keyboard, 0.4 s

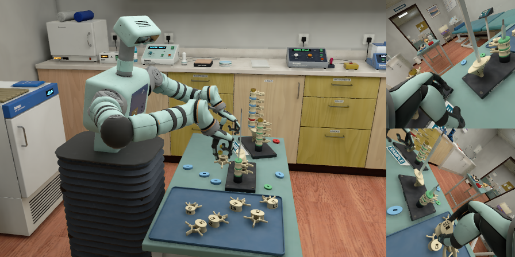R 98 544 1129, -1 100 -1, 97 1 25, 18, tips 13 18 104, 12 60 105, 5 38 53. L 154 609 1483, -6 96 -26, -97 0 22, 26, tips 13 -13 91, 14 -66 92, 5 -37 62. Base. Camera 724, 0 36 93, 100 1 0

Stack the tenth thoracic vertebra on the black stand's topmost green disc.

R> d27 r18 w45 q34 x15
